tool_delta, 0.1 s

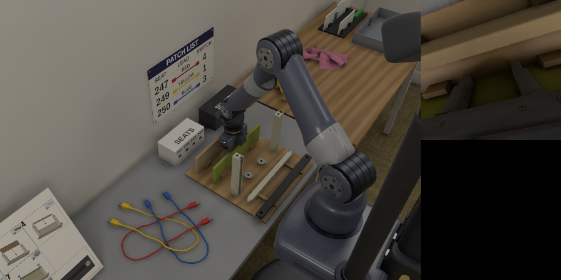R 84 1100 1046, 4 100 -3, 61 0 79, 61. Base. Camera 1135, 0 70 71, 100 0 0

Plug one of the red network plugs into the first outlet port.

R482500501500499500500 B500500500
